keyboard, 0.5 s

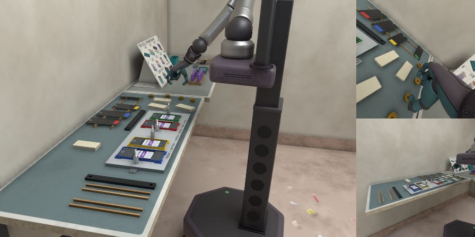R 1 476 1607, 1 100 0, -99 1 17, 37, tips 15 11 114, 15 82 114, 6 44 74, -10 40 66, -21 39 60. Base. Camera 573, 0 39 92, 100 -1 0

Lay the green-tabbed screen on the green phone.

> a85 w14 q34 x20 thumb 1 12 -4 index 2 -12 -5 middle 0 0 -4 ring 0 0 -4 little 1 0 -4
